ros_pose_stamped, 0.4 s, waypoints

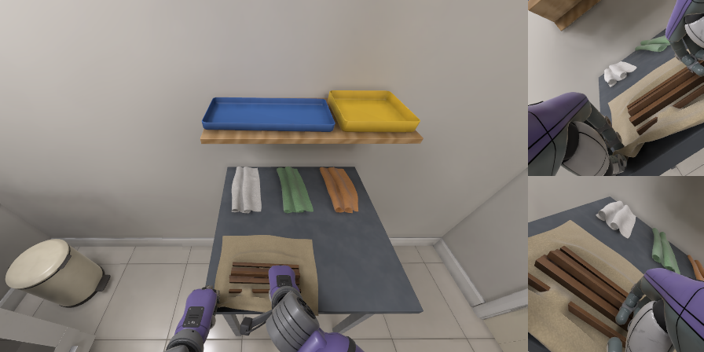R 305 -33 13, 0 0 -100, 100 0 0, 9, tips 17 29 106, 18 63 108, 6 43 73, -10 40 66. L 268 129 25, 26 0 -97, -97 0 -26, 0, tips 16 -44 122, 21 -57 125, 4 -55 124, -13 -52 122. Base. Head 0 45. Camera 132 0 631, 71 0 -70, 0 -100 0
right_pose: {position: {x: 0.3054, y: -0.0330, z: 0.0130}, orientation: {x: -0.706, y: -0.708, z: 0.000, w: 0.000}}
right_gripper: {position: 0.0092}
right_thumb: {thumb_x: 0.0171, thumb_y: 0.0287, thumb_z: 0.1061}
right_index: {index_x: 0.0178, index_y: 0.0626, index_z: 0.1077}
right_middle: {middle_x: 0.0061, middle_y: 0.0433, middle_z: 0.0732}
right_ring: {ring_x: -0.0100, ring_y: 0.0403, ring_z: 0.0660}
left_pose: {position: {x: 0.2680, y: 0.1288, z: 0.0248}, orientation: {x: -0.701, y: 0.701, z: -0.094, w: 0.092}}
left_gripper: {position: 0.0000}
left_thumb: {thumb_x: 0.0159, thumb_y: -0.0438, thumb_z: 0.1222}
left_index: {index_x: 0.0210, index_y: -0.0571, index_z: 0.1251}
left_middle: {middle_x: 0.0041, middle_y: -0.0553, middle_z: 0.1240}
left_ring: {ring_x: -0.0127, ring_y: -0.0521, ring_z: 0.1219}
base: {forward: 0.0000, left: 0.0000, turn_left: 0.000}
head: {pan: -0.001, tilt: 0.780}

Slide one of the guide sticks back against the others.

right_pose: {position: {x: 0.3063, y: -0.0330, z: 0.0111}, orientation: {x: -0.706, y: -0.708, z: 0.000, w: 0.000}}
right_gripper: {position: 0.0073}
right_thumb: {thumb_x: 0.0181, thumb_y: 0.0306, thumb_z: 0.1058}
right_index: {index_x: 0.0179, index_y: 0.0628, index_z: 0.1074}
right_middle: {middle_x: 0.0061, middle_y: 0.0443, middle_z: 0.0738}
right_ring: {ring_x: -0.0100, ring_y: 0.0402, ring_z: 0.0654}
left_pose: {position: {x: 0.2681, y: 0.1291, z: 0.0248}, orientation: {x: -0.701, y: 0.701, z: -0.094, w: 0.092}}
left_thumb: {thumb_x: 0.0167, thumb_y: -0.0517, thumb_z: 0.1192}
left_index: {index_x: 0.0205, index_y: -0.0504, index_z: 0.1228}
left_middle: {middle_x: 0.0042, middle_y: -0.0542, middle_z: 0.1233}
left_ring: {ring_x: -0.0127, ring_y: -0.0520, ring_z: 0.1220}
base: {forward: -0.0002, left: 0.0000, turn_left: 0.000}
